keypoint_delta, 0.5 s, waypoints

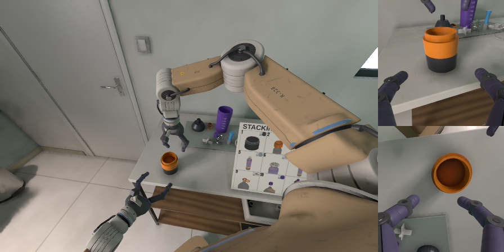R -65 442 389, 0 100 0, -96 0 29, 58, tips 0 -41 146, 0 33 146. L -136 528 277, 41 24 88, 91 0 -42, 104, tips 0 61 146, 0 -60 147. Base. Head -33 39. Camera 577, 0 63 78, 100 0 0

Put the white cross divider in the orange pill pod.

R556503539470501547525500457t500515500i500484499 L500500500504500499496500502t500500500i500500500
